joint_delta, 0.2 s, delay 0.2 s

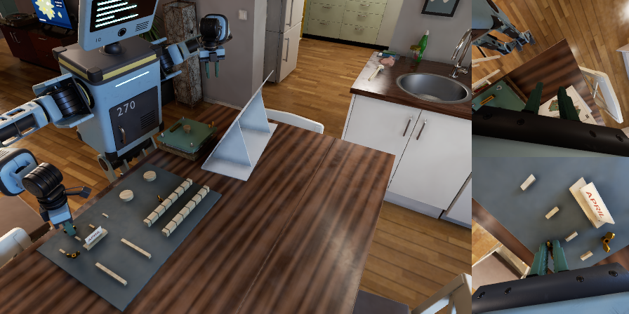R joints 121 86 -112 102 -89 88 -52, 370 -525 22, 0 0 -100, 93 -38 0, 11. L joints 127 68 -81 128 120 -109 28, 287 298 207, 0 0 -100, 62 78 0, 29. Torso joints 507. Base. Camera 1129 -713 780, -45 64 -63, 82 57 0

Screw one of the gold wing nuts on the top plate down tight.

R527494547533523568478498 L484433464482466550775500 B500500500
